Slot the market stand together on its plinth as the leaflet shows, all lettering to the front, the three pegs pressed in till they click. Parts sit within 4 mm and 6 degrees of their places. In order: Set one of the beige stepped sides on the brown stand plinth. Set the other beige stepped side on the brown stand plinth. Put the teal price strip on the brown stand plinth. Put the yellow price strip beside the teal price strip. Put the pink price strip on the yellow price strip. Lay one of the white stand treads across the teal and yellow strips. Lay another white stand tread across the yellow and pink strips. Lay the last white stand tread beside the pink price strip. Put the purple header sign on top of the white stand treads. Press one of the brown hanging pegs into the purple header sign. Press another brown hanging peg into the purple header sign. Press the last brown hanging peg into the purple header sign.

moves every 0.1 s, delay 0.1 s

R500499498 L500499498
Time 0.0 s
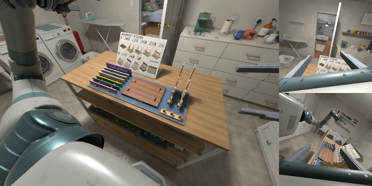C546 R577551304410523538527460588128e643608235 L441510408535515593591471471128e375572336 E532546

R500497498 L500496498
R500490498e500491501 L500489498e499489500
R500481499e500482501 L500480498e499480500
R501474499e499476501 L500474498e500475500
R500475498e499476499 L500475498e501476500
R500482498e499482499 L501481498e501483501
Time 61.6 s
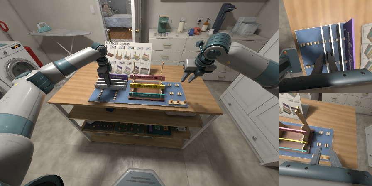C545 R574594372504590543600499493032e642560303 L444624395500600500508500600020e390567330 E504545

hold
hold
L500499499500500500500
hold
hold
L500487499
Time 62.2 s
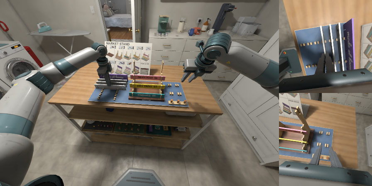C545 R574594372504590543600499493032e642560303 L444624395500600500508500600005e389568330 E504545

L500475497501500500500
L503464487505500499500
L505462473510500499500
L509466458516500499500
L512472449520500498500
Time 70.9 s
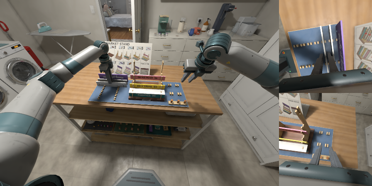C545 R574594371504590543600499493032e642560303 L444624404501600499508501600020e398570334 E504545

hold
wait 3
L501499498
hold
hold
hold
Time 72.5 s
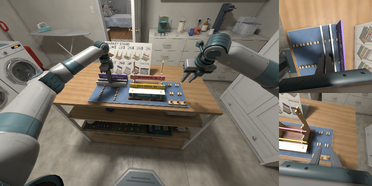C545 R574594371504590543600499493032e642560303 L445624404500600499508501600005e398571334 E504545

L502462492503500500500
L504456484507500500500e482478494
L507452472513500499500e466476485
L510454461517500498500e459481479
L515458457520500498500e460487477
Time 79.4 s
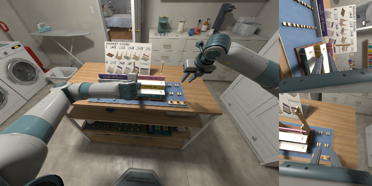C545 R574595372504590543600500493032e642560303 L494604382506554584505416554020e408586335 E504545

L456502505475500502500
L457501505475500502500
L457501505476500502500
L457501506476500501500
L457502509476500501500
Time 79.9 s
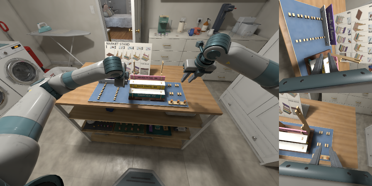C545 R574594372504590543600500493032e642560303 L477605385504579561507439579020e394577331 E504545

L457504515476500501500
L458508522476499502500
L461512532477499502500
L463515540478500502500
L466517544480500502500
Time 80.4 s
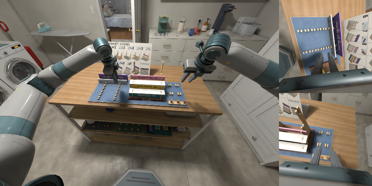C545 R574594372504590543600499493032e642560303 L460608392502595530507470595020e390571330 E504545

L468517545481500502500
L473521541484500502500
L478527534487500502500
L484530523492500501500
L491529512
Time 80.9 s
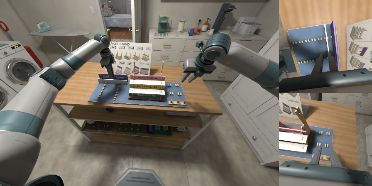C545 R574594371504590543600499493032e642560302 L448616409501600503508497600020e403567336 E504545

L495522505
hold
hold
L500500499
hold
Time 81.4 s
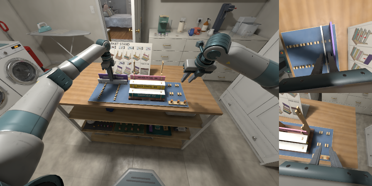C545 R574594371504590543600499493032e642560302 L445624413501600499508501600020e406570338 E504545

hold
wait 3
L501499498
hold
hold
hold
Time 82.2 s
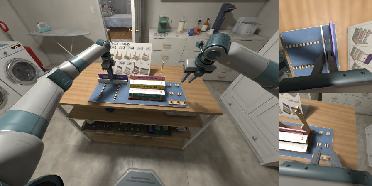C545 R574594371504590543600500493032e642560302 L445624413501600500508500600020e406570338 E504545

L500499499500500500480
hold
hold
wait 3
L500487499
L500475498
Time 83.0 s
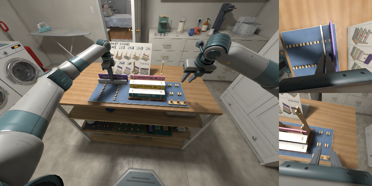C545 R574594371504590543600499493032e642560302 L446625413501600499508501600005e406570338 E504545

L501460494503500500500
L503451488507500500500
L506444480512500499500e470481490
L510440473515500499500e462474485
L513440468518500498500e462474484
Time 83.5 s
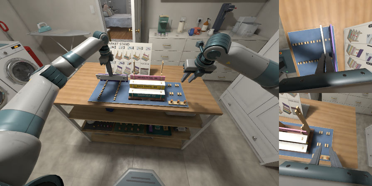C545 R574594371504590543600500493032e642560302 L447610410500600506507494600005e401565336 E504545

L516444466519500498500e467480484
L523455471521500497500e477490488
L530468477522500497500e486498492
L537483484523500498500e495505497
L542492489524501498500
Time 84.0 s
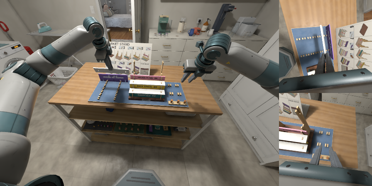C545 R574594372504590543600500493032e642560303 L454589399502594534507465594005e388557330 E504545

L545499492524501498500
L546501493524501497500
L546502494524500497500
L546502493525500497500
L546502493525500498500
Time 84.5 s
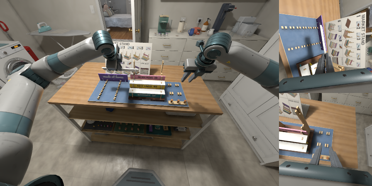C545 R574594372504590543600500493032e642559303 L472588396505577564506436577005e391562331 E504545

L546501492525501498500
L546501493525501498500
L546501493525501498500
L545502494525500498500
L544504495525500498500e540534506
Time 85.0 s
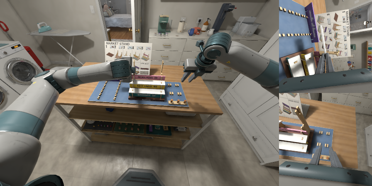C545 R574594372504590543600499493032e642559303 L490589394507550586504413550005e403572336 E504545

L544506496525500497500e540537503
L542507497525500497500
L541507497524500498500
L537507498523501498500
L530509499518501499500
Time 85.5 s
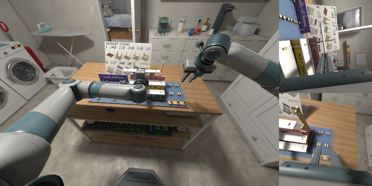C545 R574595372504590543600500493032e642560303 L508592393507518598501402518005e420586338 E504545

L520510501512501499500
L511507501507500499500
L504504501
hold
hold
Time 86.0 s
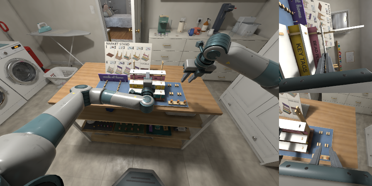C545 R574595372504590543600500493032e642560303 L517596393508500600500400500005e428593337 E504545

hold
hold
hold
L498499499
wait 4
L498500500499501500500
L498502501
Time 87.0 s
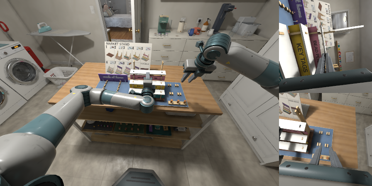C545 R574595372504590543600500493032e642560303 L517596394508500600500400500005e428593337 E504545

L498504501499501500500
L499505500
L499505499
L499505499
L499505499e500498501
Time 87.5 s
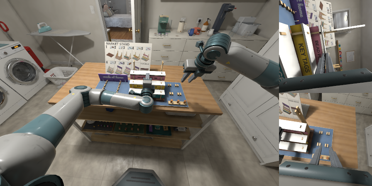C545 R574595372504590543600500493032e642560303 L517598394509501600500400501005e427593337 E504545

L499506499499500500500e499498501
Le499498501
hold
hold
L499499499500500500519
hold
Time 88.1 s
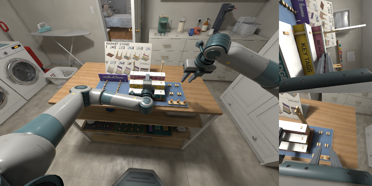C545 R574594372504590543600500493032e642560303 L517600394509502600500400502005e427593337 E504545

hold
L499499499
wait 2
L496497491498500500500
L492496485496500500500
L485492487490500501500
L479490495484500501500
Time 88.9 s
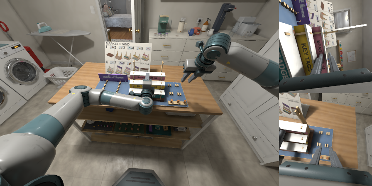C545 R574594372504590543600500493032e642560303 L516599392509504600500400504024e426593337 E504545

L474486502479500501500
L472487504476501501500
L470488505475501501500
L468490505475502500500
L466492505476503498500e462473496
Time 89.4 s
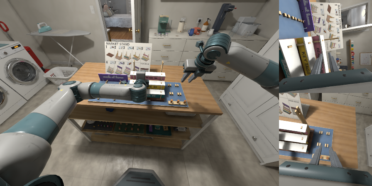C545 R574594372504590543600500493032e642560303 L506595392509531595502405531024e417585337 E504545

L464495505476504496500
L462498505476505495500
L461500505476505494500
L461501505476505493500
L461500505477505493500
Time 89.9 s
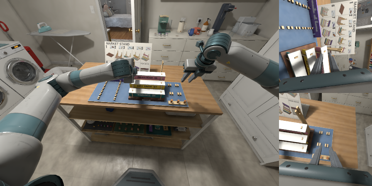C545 R574594372504590543600500493032e642560303 L492594395516560578501421561024e400575334 E504545

L462500504477506492500
L462500504477506492500
L462501505476506492500
L461502508476505493500
L461505513477505493500
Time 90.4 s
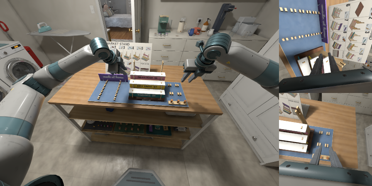C545 R574594372504590543600500493032e642560303 L476595397528580553499445584024e386570327 E504545

L461508518477505493500
L463513525478506493500
L465518531479505493500
L468520533482504494500
L472520533484503495500
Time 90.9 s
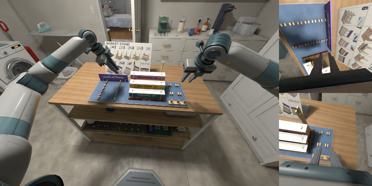C545 R574594372504590543600499493032e642560303 L461599406539589522503475597024e386568328 E504545

L474519531486503496500
L478522527488503497500
L481527523490502498500
L485532517492502499500
L490535510495501500500
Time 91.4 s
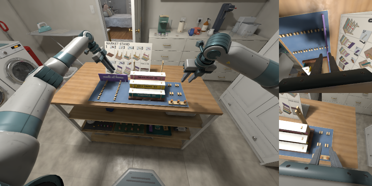C545 R574594371504590543600499493032e642560302 L450608418547588501507496600024e401565336 E504545

L495534504
L498532500
L499526499
hold
hold
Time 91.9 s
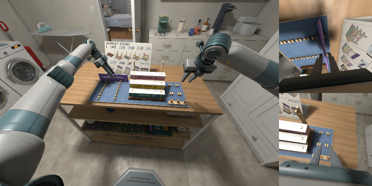C545 R574594371504590543600499493032e642560302 L448621421547588496508500600024e409568339 E504545

L500501499
hold
hold
L500499498500500500476
hold
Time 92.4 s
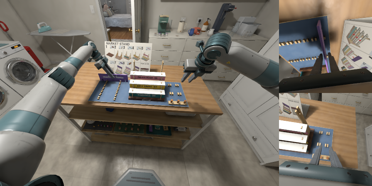C545 R574594371504590543600499493032e642560302 L448623422547588496508500600021e409569339 E504545

hold
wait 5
L501498497
hold
hold
hold
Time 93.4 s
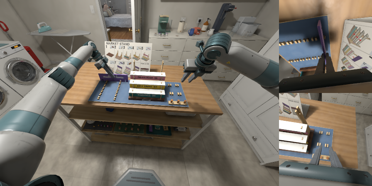C545 R574594371504590543600499493032e642560302 L448623421547588496508500600005e409569339 E504545

R497504497496500500500 L500488497
R494509495492500501500 L500476497
R490516492486500501500 L500460496
R486521490481500502500 L500450494e498473502
R484524488478500502500e477499522 L501441492
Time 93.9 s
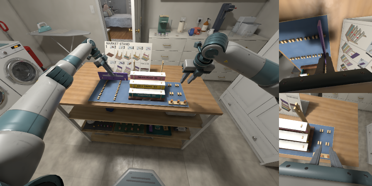C545 R573597370503593536600500493032e640560304 L448618421547588496507500600005e408567338 E504545

R483525488476500502500e477494522 L501435490
R483525487476500502500e479489520 L501432488
R483524487476500502500e475489522 L501431487
R483523487476501502500e475490521 L502430487
R483523487476501502500e472492522 L504430487
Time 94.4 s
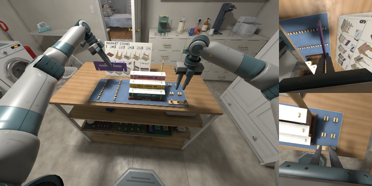C545 R566607366501600504600500493032e632557312 L448592418547588497507500600005e405554338 E504545

R483526486477500502500e472497521 L510433487
R484528487478500502500e473501519 L519438487
R487532488482500502500e476508516 L535454488
R491533490487500501500 L551471490
R495531492493500501500 L563486491
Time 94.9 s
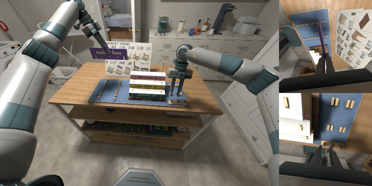C545 R560618361498596472600500492032e622556320 L454566414547588497507500600005e408540338 E504545

R498527494 L568494491
R499518496 L570498491
L570498492
L569499492
L569499493e543497506
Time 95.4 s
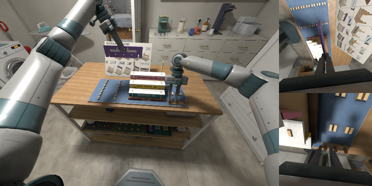C545 R558629359498594466600500492032e619562321 L480564411546588496508500600005e420541342 E504545

L569499493e545493505
L568499493e549494504
L565499493e549493502
L559501493
R500499499 L543507494
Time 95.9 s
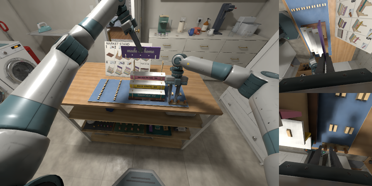C545 R558629359497594466600500492032e619562321 L508564409547588496508501600005e437539344 E504545

L526512496
L510512498
L503507498
hold
hold
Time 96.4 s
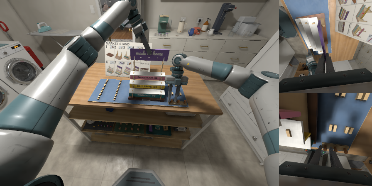C545 R558629359497594466600500492032e619562321 L520568408547588496508500600005e444540344 E504545

hold
hold
R499499499
R498499499 L497499498
hold
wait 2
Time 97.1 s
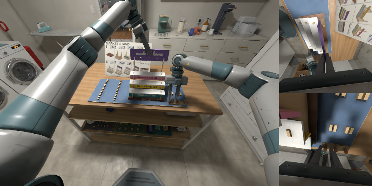C545 R558629359497594466600500492032e619562321 L520568408547588496507500600005e444541345 E504545

hold
R499499499
L499501500
L498503500
L498505500
L499506499
L499506499
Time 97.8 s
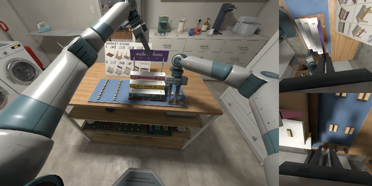C545 R558629359497594466600500492032e619562321 L520569408547588496508500600005e444541345 E504545

L499506499
L499506498
L499506498
L499506498
L499506498
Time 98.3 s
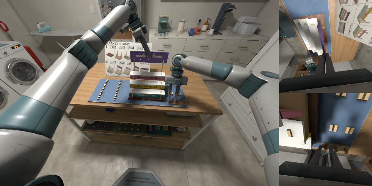C545 R558629359497594466600500492032e619562321 L520572408547588496507500600005e443543345 E504545

L499506498
L499506498
L498506498
L499506498
L499506498
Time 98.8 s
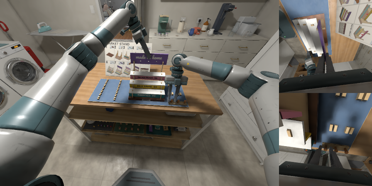C545 R558629359497594466600500492032e619562321 L520575408547588496507500600005e442546345 E504545

L499506498
L499506499
L499506499
L499506498
L499507498
